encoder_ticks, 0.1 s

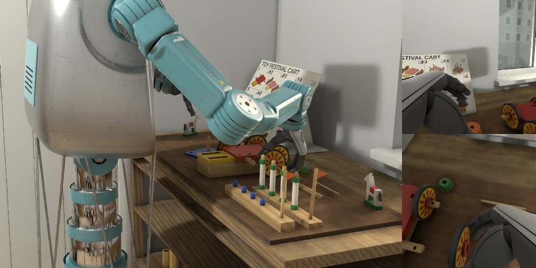R joints 39 36 -43 94 59 -78 63, 456 -153 843, -43 54 -73, 79 -16 -59, 70, tips 15 5 125, 22 93 125, 4 85 125. L joints -13 34 11 115 84 -39 -5, 430 258 924, 26 -71 -65, -94 -4 -34, 89, tips 15 5 124, 21 -98 125, 4 -99 125. Torso joints 336. Base. Camera -366 -1599 1307, 38 90 -23, 92 -38 2
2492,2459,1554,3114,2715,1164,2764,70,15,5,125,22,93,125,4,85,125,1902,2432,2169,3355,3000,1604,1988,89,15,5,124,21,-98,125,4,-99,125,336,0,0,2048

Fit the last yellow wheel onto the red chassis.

2444,2431,1577,3085,2772,1233,2728,55,16,20,125,21,78,126,4,85,125,1902,2432,2169,3354,3000,1604,1987,89,16,5,124,21,-99,125,4,-99,126,336,0,0,2048
